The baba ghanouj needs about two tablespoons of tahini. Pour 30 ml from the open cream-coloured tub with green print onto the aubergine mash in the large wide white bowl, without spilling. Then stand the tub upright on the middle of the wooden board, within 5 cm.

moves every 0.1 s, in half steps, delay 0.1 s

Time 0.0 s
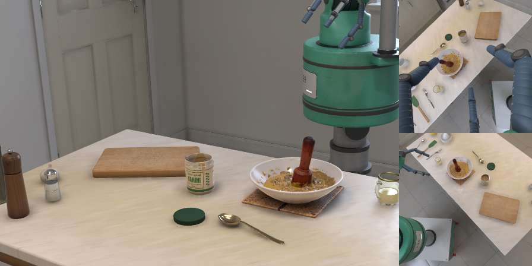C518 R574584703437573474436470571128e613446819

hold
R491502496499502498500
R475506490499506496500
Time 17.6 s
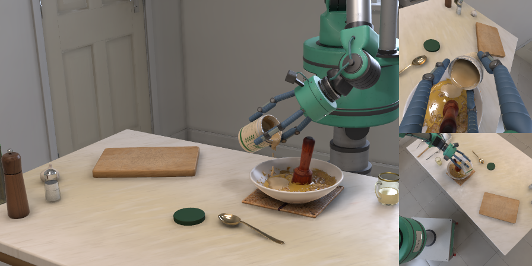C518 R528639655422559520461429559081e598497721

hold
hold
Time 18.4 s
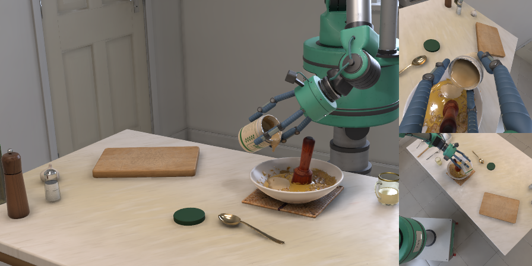C518 R528639655422559520461429559081e598496721

R499504502486500485500
R499508502483500484500
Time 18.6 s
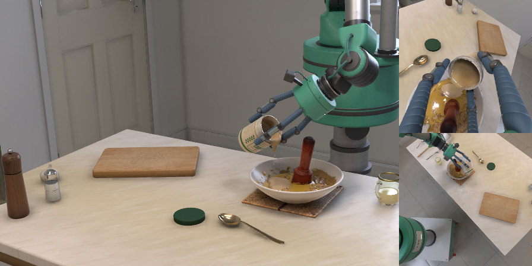C518 R528639655425563518458433562081e596494724

R501508502483500482500
R501508502485500481500
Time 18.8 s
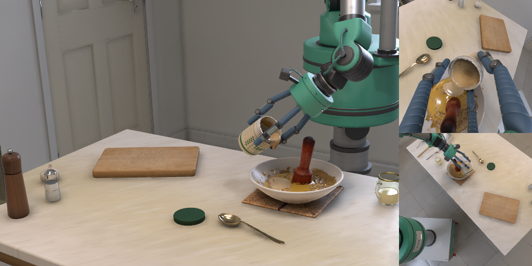C518 R528640655429569513455440566081e595491727

R500504500488500487500
R500502500492500492500
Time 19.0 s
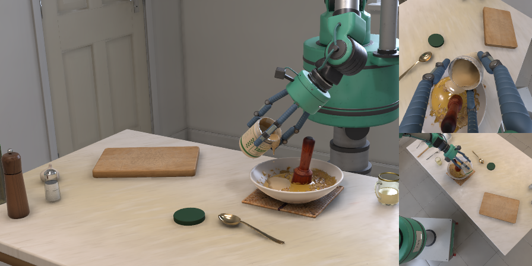C518 R528641655433574509451447569081e593488729

hold
R500500500499500498500
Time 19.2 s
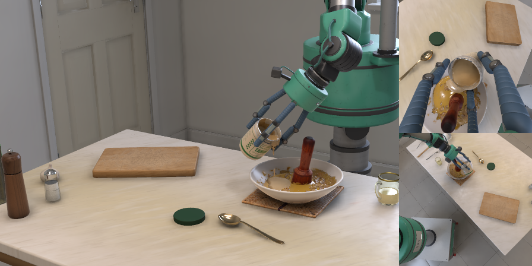C518 R528642655435576507450450570081e593488730

hold
hold
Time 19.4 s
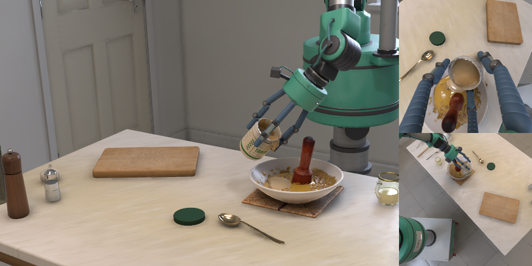C518 R528642655435576507449450570081e593488730

hold
hold
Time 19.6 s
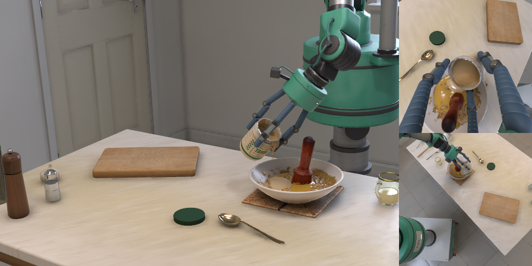C518 R528642655435576507449450570081e593488730

hold
hold
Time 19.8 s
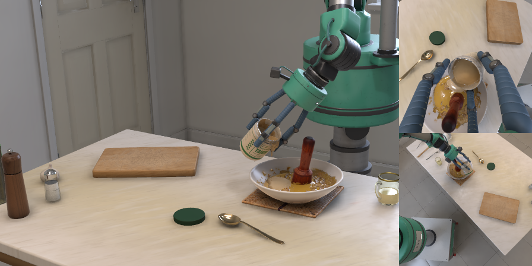C518 R528642655435576507449450570081e593488730

hold
hold
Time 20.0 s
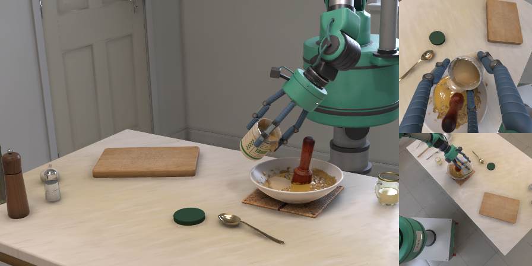C518 R528642655435576507449450570081e593488730

hold
hold
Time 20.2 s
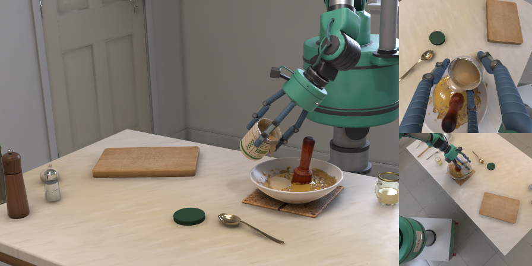C518 R528642655435576507449450570081e593488730

hold
hold
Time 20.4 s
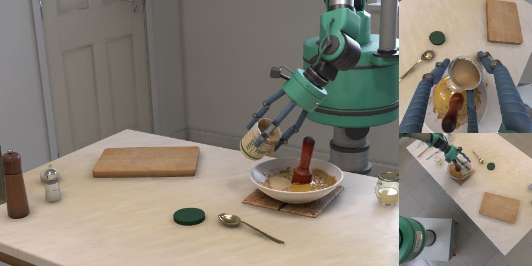C518 R528642655435576507449450570081e593488730

hold
hold
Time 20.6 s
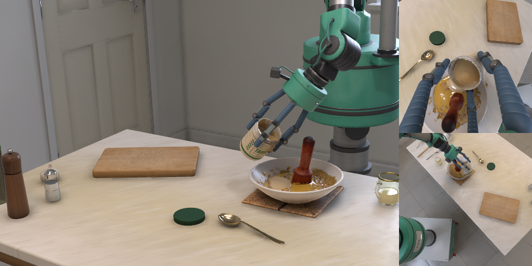C518 R528642655435576507449450570081e593488730

hold
hold
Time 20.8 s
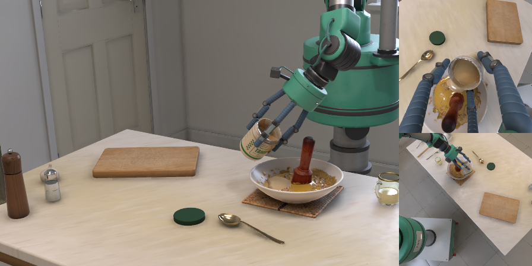C518 R528642655435576507449450570081e593488730

hold
hold
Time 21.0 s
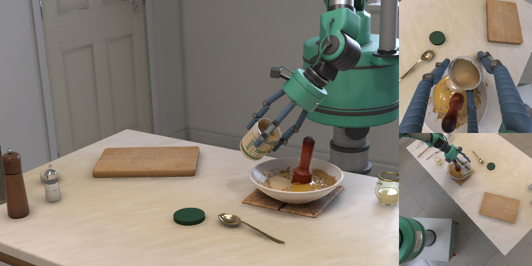C518 R528642655435576507449450570081e593488730

hold
hold
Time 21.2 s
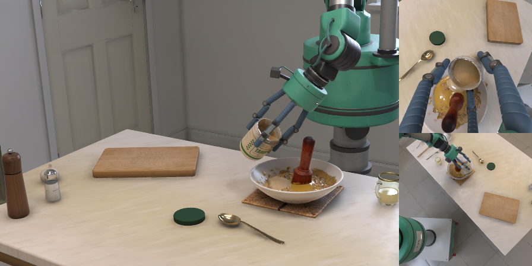C518 R528642655435576507449450570081e593488730

hold
hold
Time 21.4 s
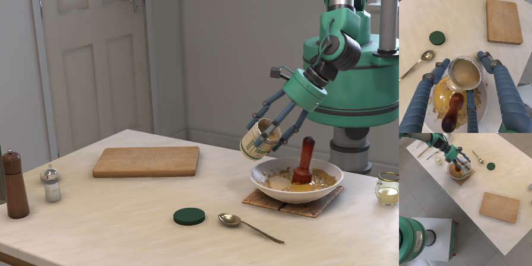C518 R528642655435576507449450570081e593488730

hold
hold
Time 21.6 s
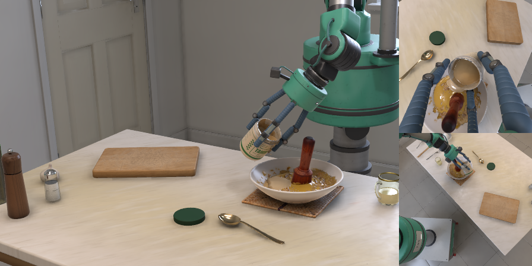C518 R528642655435576507449450570081e593488730

hold
hold
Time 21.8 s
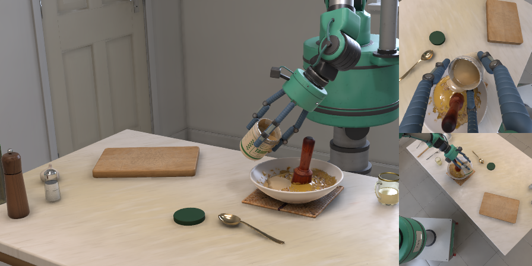C518 R528642655435576507449450570081e593488730

hold
hold
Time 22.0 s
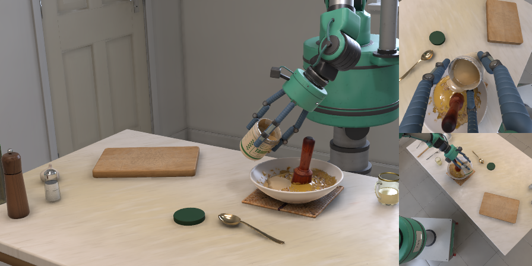C518 R528642655435576507449450570081e593488730

hold
hold
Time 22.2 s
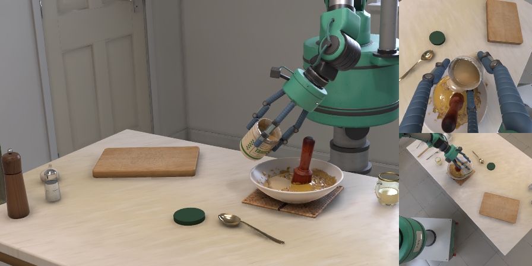C518 R528642655435576507449450570081e593488730

R499492502497500497500
R495488505492502494500
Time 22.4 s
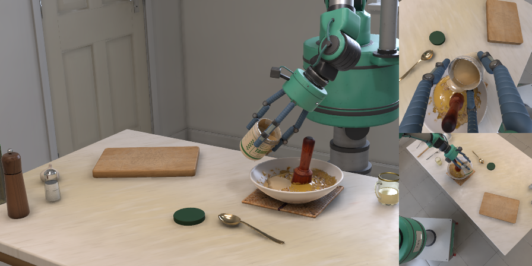C518 R528642655436576507449450570081e593487730

R488482509489506488500
R483484515485510483500
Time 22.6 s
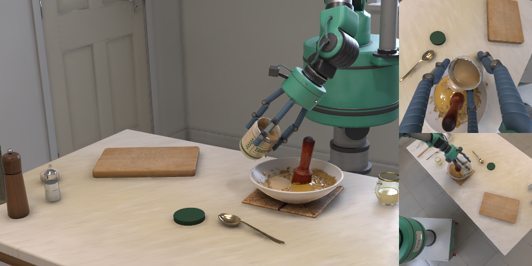C518 R527641656438578505449454573081e591485733

R474486521480512478500
R468488527476514477500
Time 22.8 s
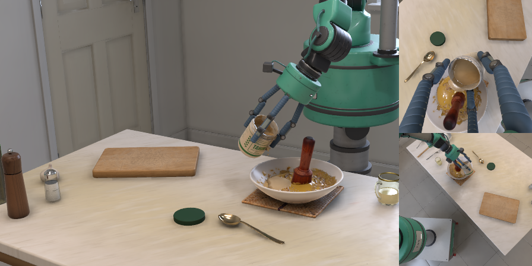C518 R525639657443582503449462577081e588481738

R464490528476514477500
R462492528476516479500
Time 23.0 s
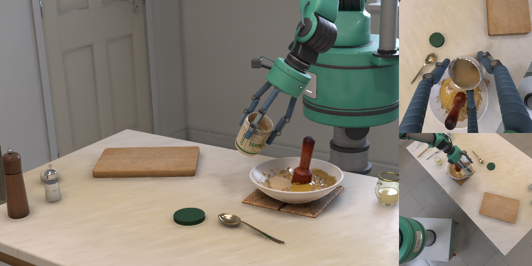C518 R521638660450587497450474583081e584477743

R458492529476516479500
R457494532474518480500
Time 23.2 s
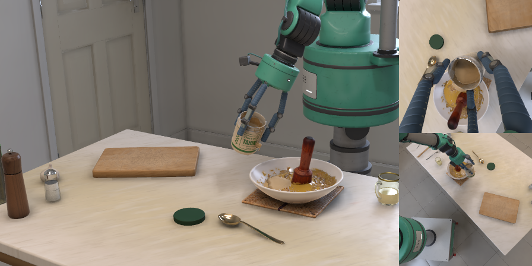C518 R517638663457590492454485587081e580474748

R453492533475518482500
R450494538475520484500
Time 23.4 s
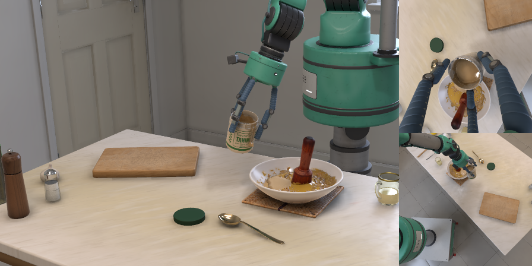C518 R513637666463592486459497591081e576472752

R443494542476522486500
R435494546476524488500
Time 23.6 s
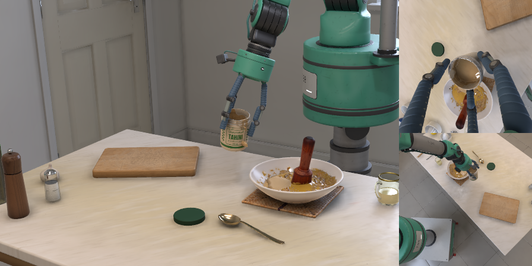C518 R507637670467592480465508593081e572470756

R425496554483528492500
R417498561491532496500
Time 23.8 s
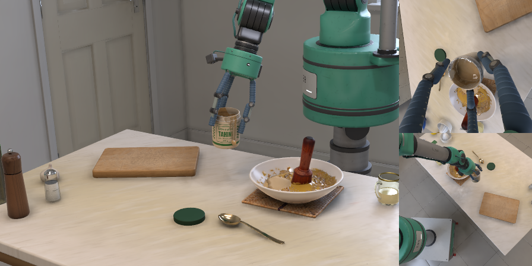C518 R500637675469592475474517595081e567469760

R411500564496532501500
R410502569501532502500
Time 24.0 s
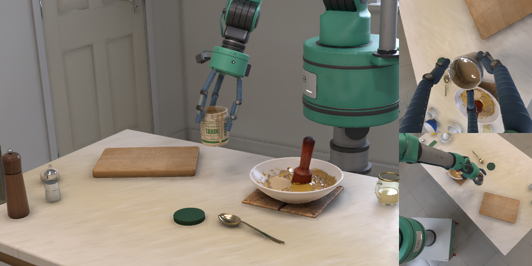C518 R491637682468592476486520597081e564470763

R413506570502532501500
R410506567501532502500
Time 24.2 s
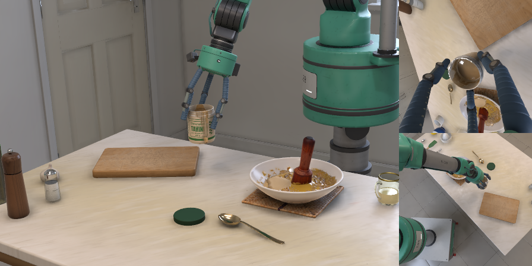C518 R482637689465592480497520598081e560471765

R412512568501532502500
R410514567502532501500
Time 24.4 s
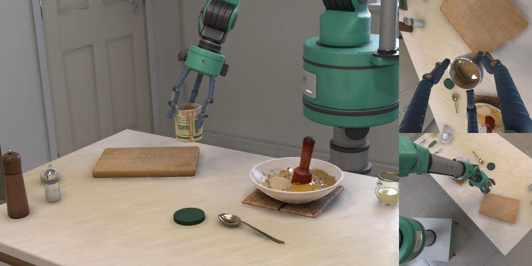C518 R473638696463591483508521597081e556473767

R412524568502532501500
R416528565501532502500
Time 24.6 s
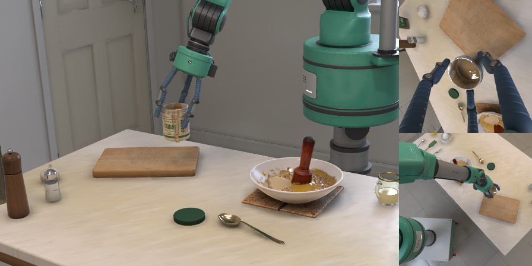C518 R464640703462592488519520596081e551476768

R421540562501530502500
R430552555502526501500
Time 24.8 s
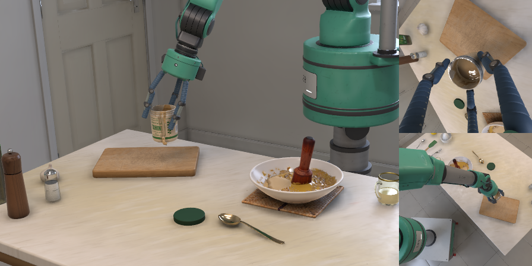C518 R455644709460592492530521593081e546480769

R448558538502520501500
R469554525501512502500
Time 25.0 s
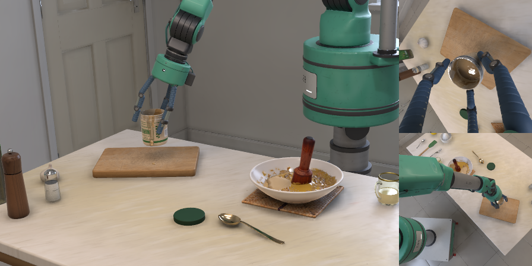C518 R448650715460592496538520590081e541486768

R487544512501506502500
R495534505
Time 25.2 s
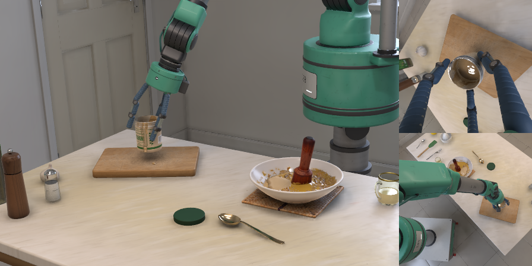C518 R445656717460592498541520589081e539490768

R499520498
R502514499
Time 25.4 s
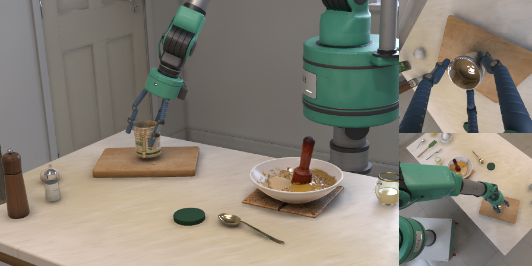C518 R445659717460591498541520589081e538492767

R502508499
hold
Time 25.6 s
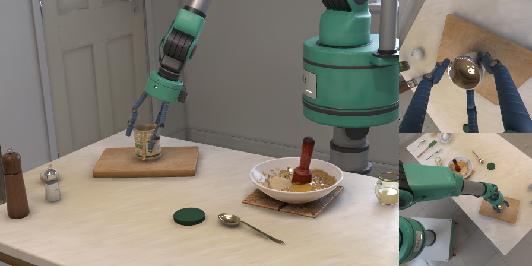C518 R445660717460591498541520589081e538492767

hold
hold
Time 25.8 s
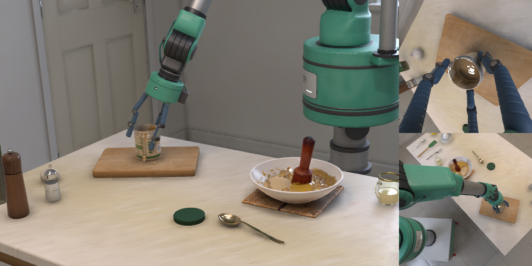C518 R445660717459591498541520589081e538492767

R500500500500500500540
hold
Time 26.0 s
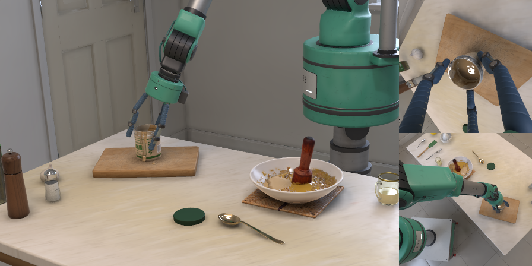C518 R445660717459591498541520589081e538492767

hold
hold
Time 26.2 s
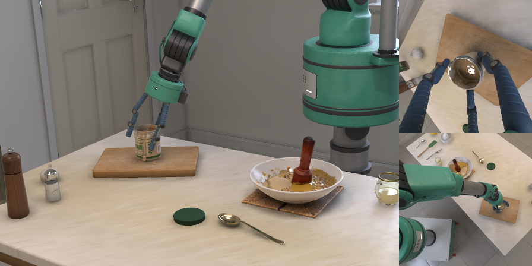C518 R445660717459591498541520589093e538493767

hold
hold
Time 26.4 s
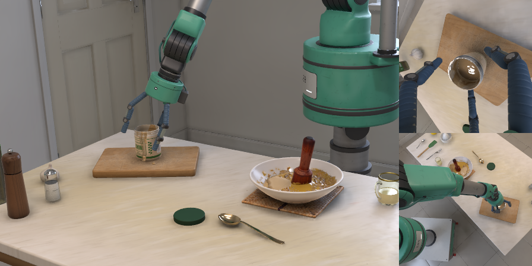C518 R445660717459591498541520589121e538493767

hold
R504488501
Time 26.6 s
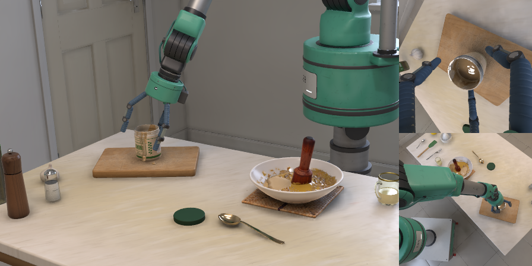C518 R445660717459591498541520589121e538493767

R513474501
R521452501
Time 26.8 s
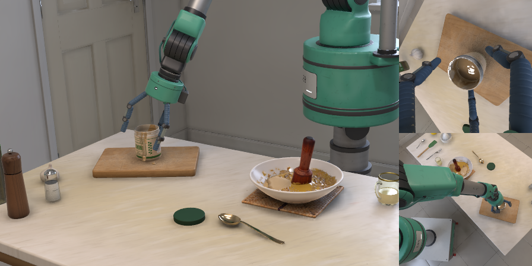C518 R446659717459591498541520589121e540491767

R529434501
R538420503
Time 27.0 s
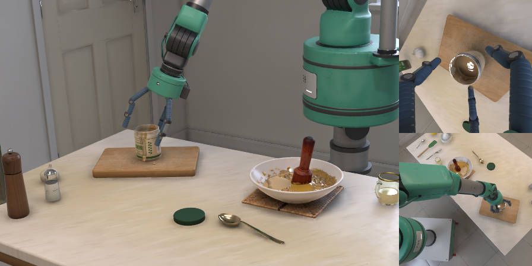C518 R448654717459591498541521589121e543486769

R542414504
R540416502
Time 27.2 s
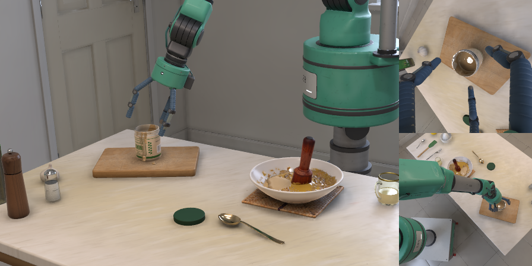C518 R452645717459591498541521589121e549479772

R538424503
R530440503
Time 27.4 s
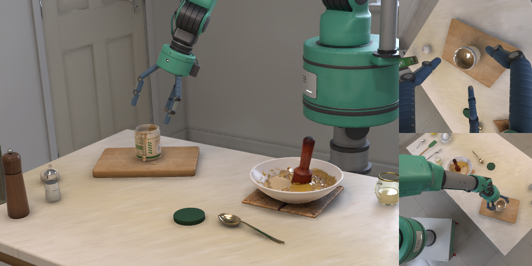C518 R456637718459591498541521589121e554473775

R521458501
R511480501
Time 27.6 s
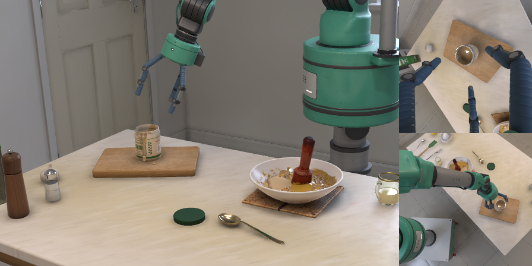C518 R459631718459591498541521589121e557470776

hold
hold
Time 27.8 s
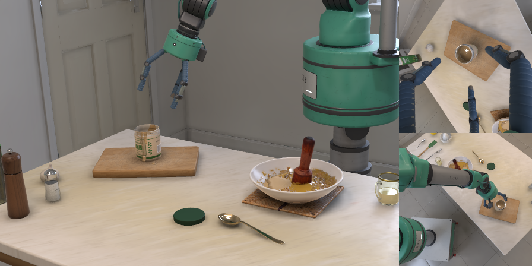C518 R460629718459591498541521589121e557469777

hold
hold
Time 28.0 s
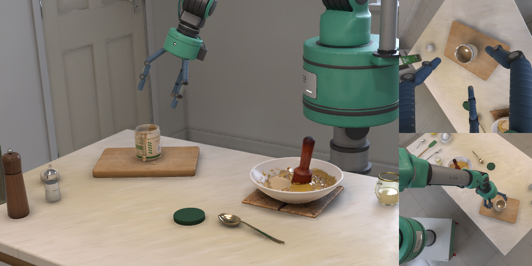C518 R460629718459591498541520589121e557469777

hold
hold
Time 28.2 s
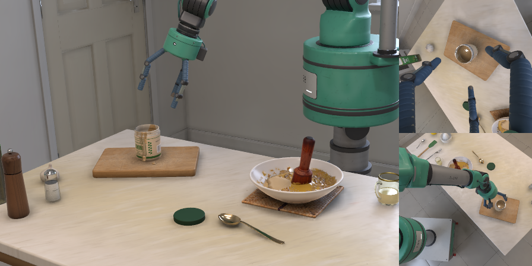C518 R460629718459591498541520589121e557469777

hold
hold
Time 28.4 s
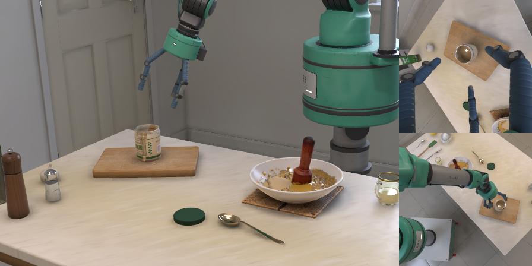C518 R460629718459591498541520589121e557469777

hold
hold
